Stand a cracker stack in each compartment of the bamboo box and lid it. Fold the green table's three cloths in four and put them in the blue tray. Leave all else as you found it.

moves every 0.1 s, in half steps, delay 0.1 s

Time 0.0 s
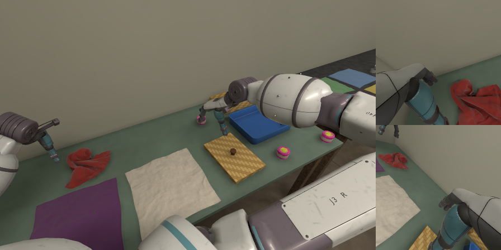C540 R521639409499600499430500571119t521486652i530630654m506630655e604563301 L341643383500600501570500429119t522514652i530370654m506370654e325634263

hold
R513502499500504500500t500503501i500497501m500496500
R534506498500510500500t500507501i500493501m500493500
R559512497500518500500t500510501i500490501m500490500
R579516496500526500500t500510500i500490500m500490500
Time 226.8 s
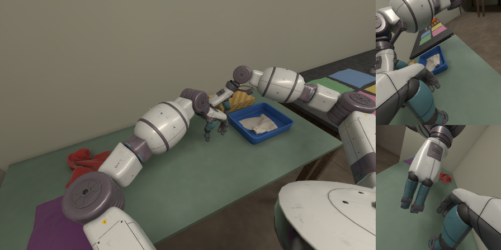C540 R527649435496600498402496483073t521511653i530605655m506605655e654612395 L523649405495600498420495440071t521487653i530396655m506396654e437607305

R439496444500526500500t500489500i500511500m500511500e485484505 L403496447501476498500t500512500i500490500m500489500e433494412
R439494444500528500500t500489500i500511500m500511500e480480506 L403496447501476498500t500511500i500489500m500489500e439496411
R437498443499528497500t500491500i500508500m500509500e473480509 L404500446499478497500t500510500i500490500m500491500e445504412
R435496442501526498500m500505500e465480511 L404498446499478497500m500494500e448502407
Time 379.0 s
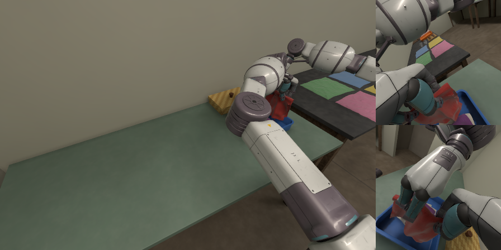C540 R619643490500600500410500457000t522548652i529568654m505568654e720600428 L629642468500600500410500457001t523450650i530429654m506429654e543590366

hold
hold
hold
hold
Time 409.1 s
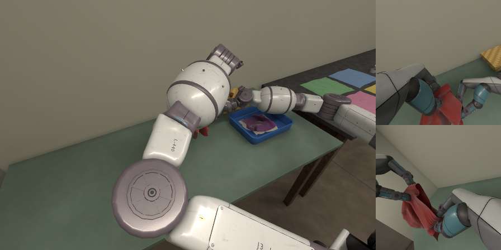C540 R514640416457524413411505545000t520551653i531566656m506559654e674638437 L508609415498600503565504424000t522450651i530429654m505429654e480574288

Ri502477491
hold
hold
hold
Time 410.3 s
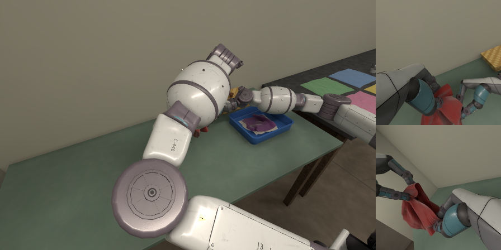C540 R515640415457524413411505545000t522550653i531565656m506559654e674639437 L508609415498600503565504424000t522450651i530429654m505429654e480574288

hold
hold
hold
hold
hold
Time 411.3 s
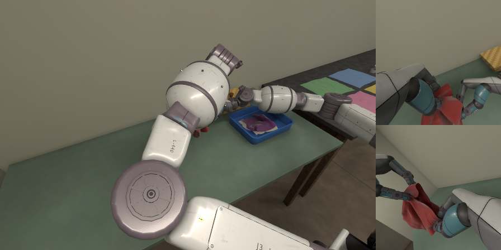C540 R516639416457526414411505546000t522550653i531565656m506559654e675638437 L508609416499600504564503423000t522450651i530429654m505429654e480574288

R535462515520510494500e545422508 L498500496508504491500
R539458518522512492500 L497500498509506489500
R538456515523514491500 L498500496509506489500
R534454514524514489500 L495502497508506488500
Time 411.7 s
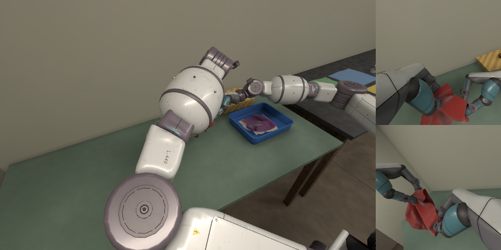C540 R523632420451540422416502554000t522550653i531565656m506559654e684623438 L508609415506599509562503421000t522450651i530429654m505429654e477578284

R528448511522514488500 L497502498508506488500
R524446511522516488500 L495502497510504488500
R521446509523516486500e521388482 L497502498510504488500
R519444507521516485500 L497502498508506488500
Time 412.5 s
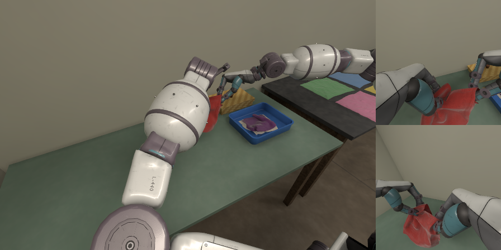C540 R532611425446569451431496572000t522550653i531565656m506558653e695583432 L507609415523595520556504417000t523450651i530429654m505429654e473587275

R508472505510508492500e498488496 L497500501504502493500
R504488505505504496500
hold
hold
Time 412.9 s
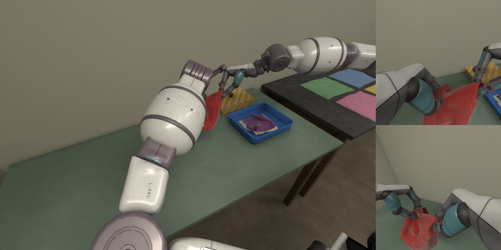C540 R533607426447574459434495575000t522550653i531565656m506558653e695578430 L507609415527594522555503417000t523450651i530429653m505430654e472589273

hold
hold
R502498501
hold
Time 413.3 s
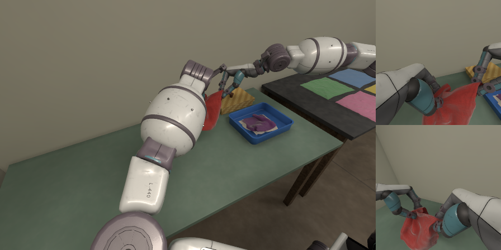C540 R533607426447574459434495575000t522550653i531565656m506558653e695578431 L507609415527594522555503417000t523450651i530429653m505430654e472589273

hold
Lt500493498i500505498m501500499
Lt499511502i500491501m500488501
Lt498525502i500479501m500481500
Lt498527502i500478501m500484500
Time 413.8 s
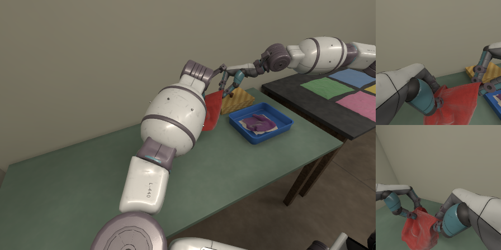C540 R533606426447574459434495575000t522550653i531565656m506558653e695578430 L507609415527594522555503417003t523451651i530428653m506427653e472589273

Lm500488500
Lt500507500m500494501
Li500499500
hold
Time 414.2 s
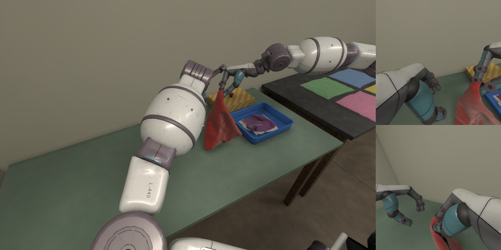C540 R534606426447574459434495575000t522550653i531565656m506558653e696578430 L507609415527594522555503417049t521477653i530407654m506408654e472589273

hold
hold
hold
hold
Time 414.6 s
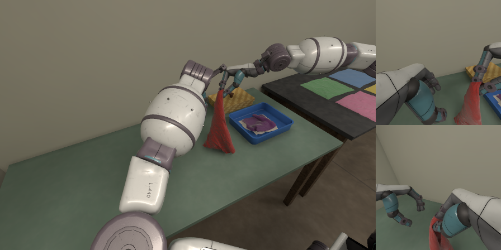C540 R534606426447574459434495575000t522550653i531565656m506558653e696578430 L507609415527594522555503417051t521478653i530407654m506407655e472589273

hold
hold
hold
hold
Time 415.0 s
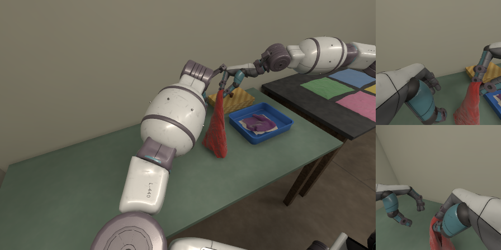C540 R534606426447574459434495575000t522550653i531565656m506558653e696578431 L507609415527594522555503417051t521478653i530407654m506407655e472589273

hold
hold
hold
hold
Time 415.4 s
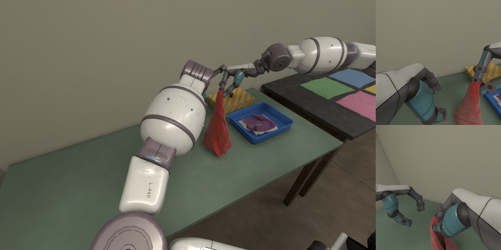C540 R534606426447574459434495575000t522550653i531565656m506558653e696578431 L507609415527594522555503417051t521478653i530407654m506407655e472589273

hold
hold
R500492500504502498500e496498500 L484498495500502496500t500497500i500503500m500502500
R500482500507504493500e488494500 L469494489504506491500t500496500i500502500
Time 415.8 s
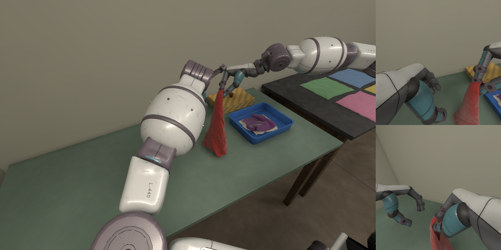C540 R534606426447574459434495575000t522550653i531565656m506558653e696578431 L507609415527594522555503417051t521478653i530407654m506407655e472589273

R497470501512506489500e483492501 L450494485506508483500t500499500i500500501
R494462501515506488500e476490501 L441498484506510475500t500499500i500500501
R496460502516506486500e473492502 L442512491507512471500t500494499i500504499m500502499
R500460504516506486500e468492501 L451526499508514469500t500500501i500502500m500501500
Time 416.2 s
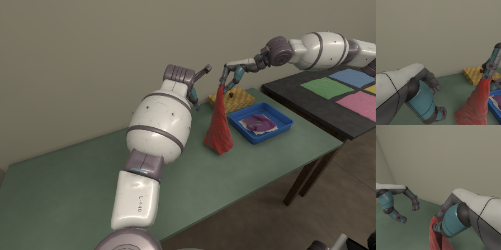C540 R534601427451580466436493577000t522550653i531565656m506558653e692577431 L498608412539589523551500414046t521475653i530408655m506409655e470594268

R500460504517508485500e467488500 L459536505506514468500t500501501
R500460504517508485500e464490501 L465542506506514468500i500499500m500499500
R498460503516508486500e461486498 L467546507506514468500t500501500
R498462503514506485500e464476493 L470548509506512468500
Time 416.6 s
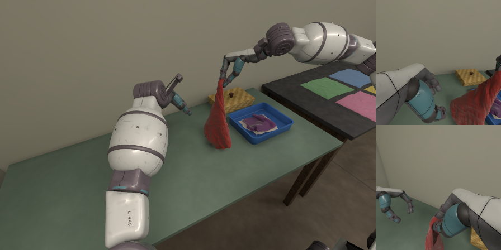C540 R534593429458588479440490579000t522550653i531565656m506558653e686575431 L490614413560577521541494409044t521475654i530410655m506410654e469605266

R498460503516506486500e462474492 L477550514504512467500
R498460503517508485500e460484496 L488552519504512467500
R498462503517508485500e454488497 L500554526503512469500
R498464503516508486500e456488495 L511558531501510469500
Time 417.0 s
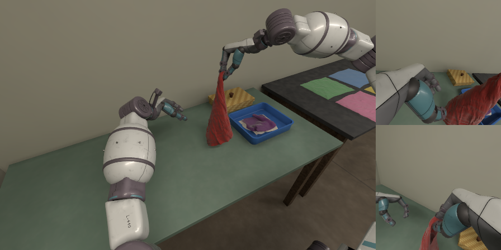C540 R534585430466594491443487581000t522550653i531565656m506558653e678571430 L486624415578560517530489405045t521475654i530410654m506409654e468616270

R498464503516506486500e460480491 L517554532500508471500
R500466504513506487500e463482491 L519552529500506474500
R500472500511506490500e468490494 L515538524501506479500
R499482502509504494500e475498498 L511528516500504486500
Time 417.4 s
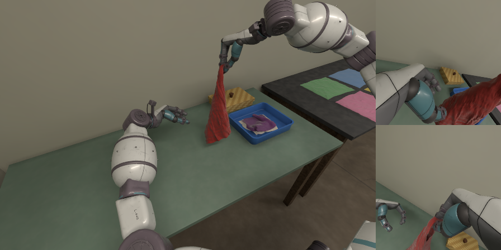C540 R534577431476597503445484582000t522550653i531565656m506557653e670568428 L489634422590543512520484403045t521475654i530410654m506409654e470627279

R499492502505502496500e488500500 L506512509
hold
hold
hold
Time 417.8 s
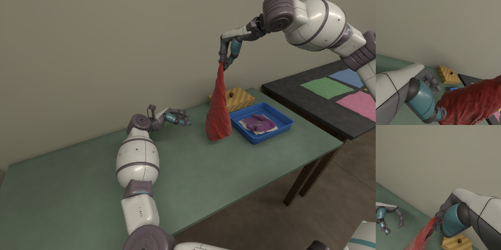C540 R534575432479597507446483582000t522550653i531565656m506557653e666568428 L491638424592537510517482403045t521475654i530410654m506409654e471631282

hold
hold
hold
hold
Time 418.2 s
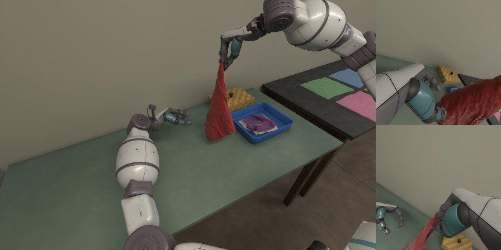C540 R534575432479597507446482582000t522550653i531565656m506557653e666568428 L491638424592537510518483403045t521475654i530410654m506409654e471631282

hold
hold
hold
hold
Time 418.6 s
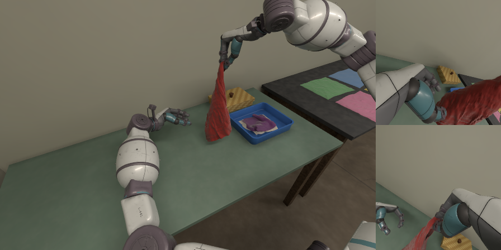C540 R534575432479597507446482582000t522550653i531565656m506557653e667568428 L491638424592537510518483403045t521475654i530410654m506409654e471631282

hold
hold
hold
hold
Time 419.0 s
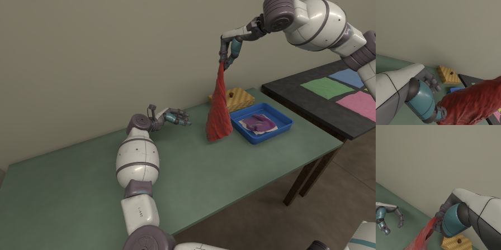C540 R534575432479597507446482582000t522550653i531565656m506557653e667568428 L491638424592537510518483403045t521475654i530410654m506409654e471631282

hold
hold
hold
hold
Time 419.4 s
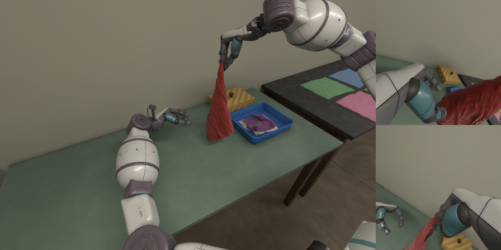C540 R534575432479597507446482582000t522550653i531565656m506557653e667568428 L491638424592537510518483403045t521475654i530410654m506409654e471631282

hold
hold
hold
hold
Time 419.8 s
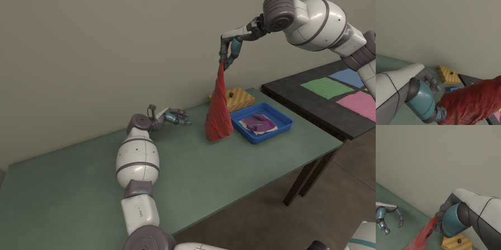C540 R534575432479597507446482582000t522550653i531565656m506557653e667568428 L491638424592537510518483403045t521475654i530410654m506409654e471631282

hold
hold
hold
hold
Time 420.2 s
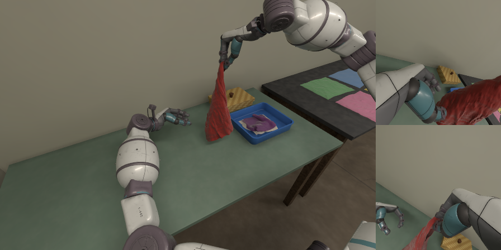C540 R534575432479597507446482582000t522550653i531565656m506557653e667568428 L491638424592537510518483403045t521475654i530410654m506409654e471631282

hold
hold
hold
hold
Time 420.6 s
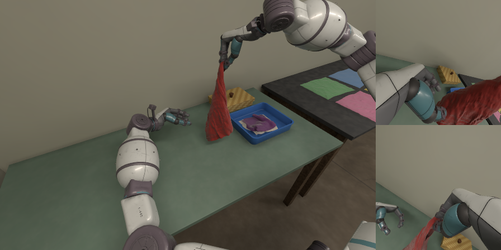C540 R534575432479597507446482582000t522550653i531565656m506557653e667568428 L491638424592537510518483403045t521475654i530410654m506409654e471631282

hold
hold
hold
hold
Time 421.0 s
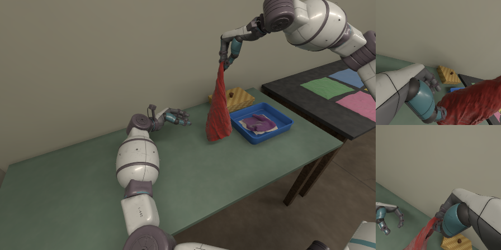C540 R534575432479597507446482582000t522550653i531565656m506557653e667568428 L491638424592537510518483403045t521475654i530410654m506409654e471631282

hold
hold
hold
hold
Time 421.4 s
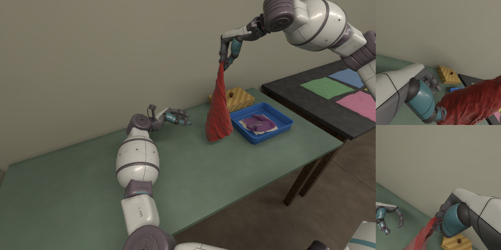C540 R534575432479597507446482582000t522550653i531565656m506557653e667568428 L491638424592537510518483403045t521475654i530410654m506409654e471631282

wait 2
R499500502504502498500 L503496495501496503500
R500500504508502498500 L505494489500492507500
R498498506513504499500 L507488478500490512500
R499498509517506496500 L509486475497486515500
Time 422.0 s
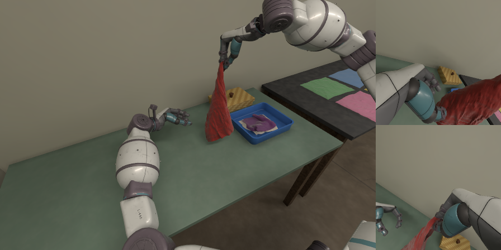C540 R534575432480597510447481582000t522550653i531565656m506557653e666567428 L492637423591539513521483404045t521475654i530410654m506409654e471630279

R498500511518506495500 L510486473496484517500
R498500511518506495500e487500499 L510486473496484517500
R500500512517506496500e484508502 L510488473497484515500
R499500513517508496500e484508502 L512484474499484516500
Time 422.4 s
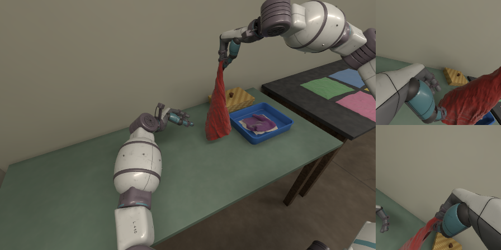C540 R534575435483596522449472582000t522550653i531565656m506557653e664566427 L493635418584549521533484407045t521475654i530410654m506409654e468624268

R499500513519508496500e487500499 L515486476499482516500
R498500511519506496500 L517486478497482515500
R498500511518506495500 L520488480499480513500e500464460
R498500511517506496500 L524490482498480511500e501462465
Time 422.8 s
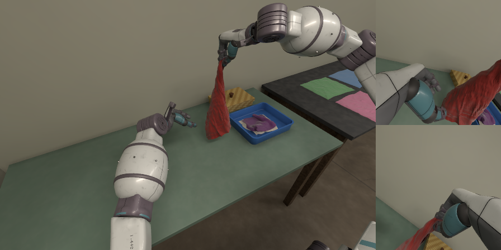C540 R533575438487593535452463580000t522550653i531565656m506557652e661566427 L496632413575559531546488412045t521475654i530410654m506409654e468617258

R498500511517506496500 L527492484499478509500
R499500513519506496500 L529492488500478507500
R499502513519508496500 L533494490501478506500
R497500512518508497500 L535496494502478504500
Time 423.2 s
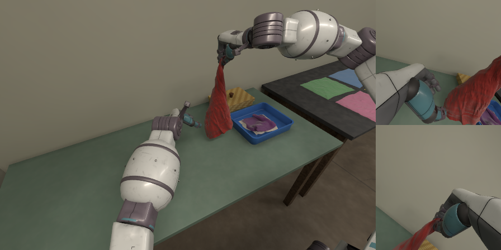C540 R533574441491588547455455577000t522550653i531565656m506557652e660564426 L501631410565563542560491421045t521475654i530410654m506409654e468610252

R497500512517506496500 L535496497503478502500
R498502511518506495500 L537498498503478499500
R500502512518506495500 L539498499503476499500
R497502512517506496500 L540498500504476498500e501494517
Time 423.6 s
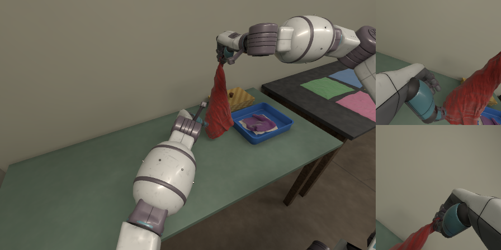C540 R533574444496581558457446572000t522550653i531565656m506556652e657563425 L508630409556563553572494431045t521475654i530410654m506409654e468608250

R499502513518506497500 L541498503504478498500
R499500513518506497500 L541498503504478498500
R498500511517506496500e491488492 L539500502504478498500
R498500511515506495500 L535500501504480498500
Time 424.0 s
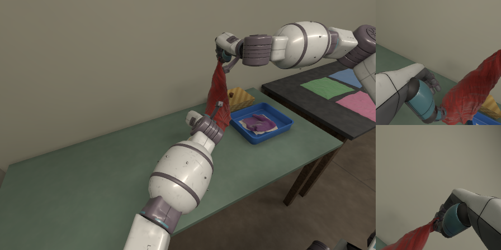C540 R533574448501573568458438567000t522550653i531565656m506556652e655562424 L516629410547561564583494444045t521475654i530410654m506409654e468608254

R497500508514504497500 L528500501503486499500
R498502506508504498500 L519500503503490499500
L511500502
L504500500500498500500
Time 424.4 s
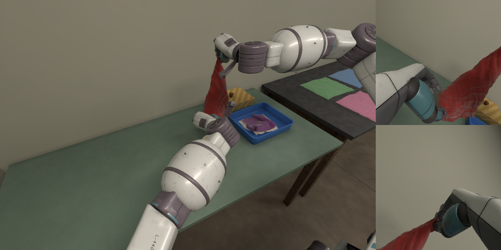C540 R533574450505567574459433562000t522550653i531565656m506556652e653560423 L522629410540558571589495454045t521475654i530410654m506409654e468609260

R500500500
hold
hold
hold
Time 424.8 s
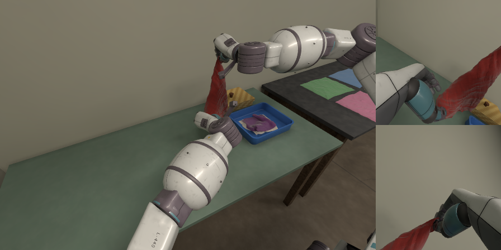C540 R533574450505567574459433562000t522550653i531565656m506556652e653560423 L522629410539558571589495455045t521475654i530410654m506409654e468609260

hold
hold
hold
hold
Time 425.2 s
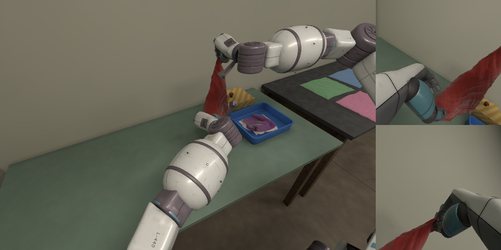C540 R533574450505567574459433563000t522550653i531565656m506556652e653560423 L522629411539558571589495455045t521475654i530410654m506409654e468609260

hold
hold
hold
hold
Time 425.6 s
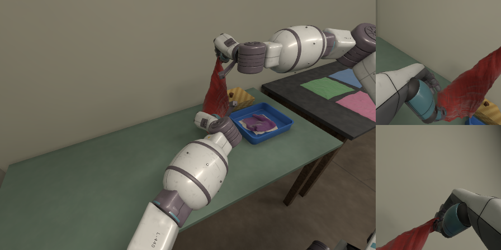C540 R533574450505567574459433563000t522550653i531565656m506556652e653560423 L522629411539558571589495455045t521475654i530410654m506409654e468609260

hold
hold
hold
hold
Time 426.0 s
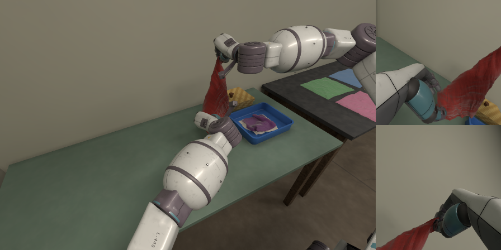C540 R533574450505567574459433563000t522550653i531565656m506556652e653560423 L522629411539558571589495455045t521475654i530410654m506409654e468609260

hold
hold
hold
hold
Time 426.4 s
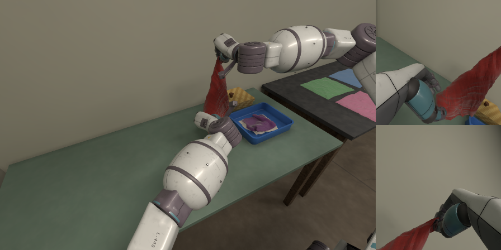C540 R533574450505567574459433563000t522550653i531565656m506556652e653560423 L522629411539558571589495455045t521475654i530410654m506409654e468609260

hold
hold
hold
hold
